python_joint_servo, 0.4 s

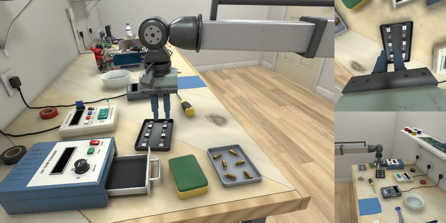R joints -34 95 214 217 0 -95 89, 822 515 79, 0 1 -100, 82 57 0, 21. Camera 498 893 365, 55 -68 -49, -80 -59 -7
arm.servo_j([-0.587, 1.654, 0.214, 0.217, 0.006, -1.651, 1.553])
arm.gripper.move(0.021)

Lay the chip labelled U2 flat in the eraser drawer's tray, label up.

arm.servo_j([-0.581, 1.638, 0.214, 0.216, 0.003, -1.635, 1.546])
